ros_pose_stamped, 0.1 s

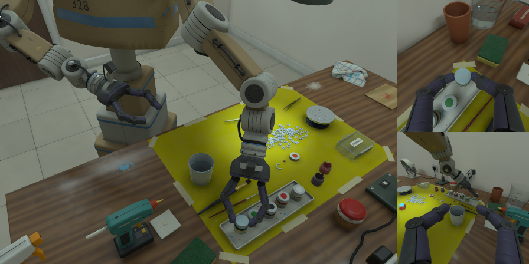R 425 282 962, 25 94 -21, 97 -26 1, 48, tips 0 -33 146, 0 32 146. L 588 556 824, 71 0 -71, 0 -100 0, 25, tips 0 21 145, 0 -21 146. Camera 923 525 1396, -71 -16 -68, -23 97 1
right_pose: {position: {x: 0.4246, y: 0.2821, z: 0.9617}, orientation: {x: -0.615, y: -0.477, z: -0.501, w: 0.379}}
right_gripper: {position: 0.0481}
right_thumb: {thumb_x: 0.0000, thumb_y: -0.0326, thumb_z: 0.1460}
right_index: {index_x: 0.0000, index_y: 0.0321, index_z: 0.1463}
left_pose: {position: {x: 0.5878, y: 0.5564, z: 0.8242}, orientation: {x: -0.924, y: 0.001, z: -0.383, w: 0.001}}
left_gripper: {position: 0.0254}
left_thumb: {thumb_x: 0.0000, thumb_y: 0.0211, thumb_z: 0.1455}
left_index: {index_x: 0.0000, index_y: -0.0209, index_z: 0.1461}

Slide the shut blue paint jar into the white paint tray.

right_pose: {position: {x: 0.4249, y: 0.2820, z: 0.9617}, orientation: {x: -0.615, y: -0.477, z: -0.501, w: 0.379}}
right_gripper: {position: 0.0482}
right_thumb: {thumb_x: 0.0000, thumb_y: -0.0334, thumb_z: 0.1459}
right_index: {index_x: 0.0000, index_y: 0.0330, index_z: 0.1463}
left_pose: {position: {x: 0.5885, y: 0.5564, z: 0.8047}, orientation: {x: -0.924, y: 0.000, z: -0.384, w: 0.000}}
left_gripper: {position: 0.0108}
left_thumb: {thumb_x: 0.0000, thumb_y: 0.0005, thumb_z: 0.1374}
left_index: {index_x: 0.0000, index_y: 0.0101, index_z: 0.1321}
